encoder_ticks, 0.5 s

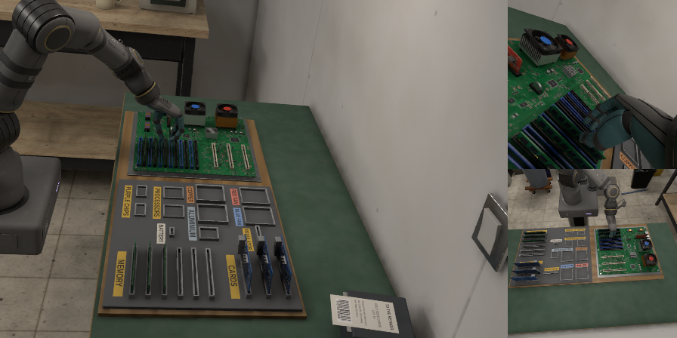R joints 20 24 67 119 -75 46 94, 426 237 75, 0 0 -100, 100 0 0, 12, tips 12 27 105, 20 51 106, 5 51 105. Torso joints 544. Base. Camera 381 -1149 798, 17 85 -49, 98 -12 13
2270,2318,2812,3402,1200,2572,3115,12,12,27,105,20,51,106,5,51,105,544,0,0,2048

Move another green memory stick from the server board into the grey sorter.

2227,2350,2763,3417,1134,2564,3176,12,12,27,105,20,51,106,5,52,105,544,0,0,2048
